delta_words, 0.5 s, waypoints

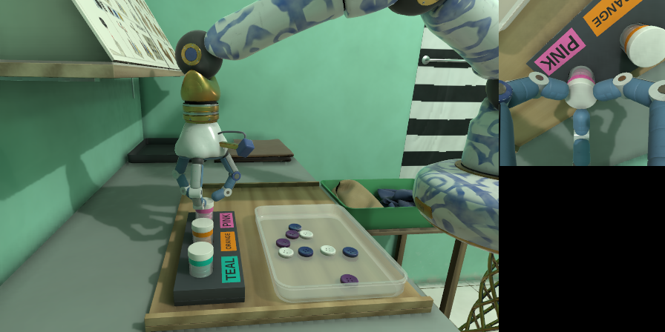R -78 223 514, 0 100 1, -89 1 -45, 28, tips 0 -23 132, 18 10 131, -19 11 131. Base. Camera 1092, 1 28 96, 100 -2 0

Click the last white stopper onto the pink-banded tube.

R down 6 tipaway 0 close 14t500509495i487492492m513492492
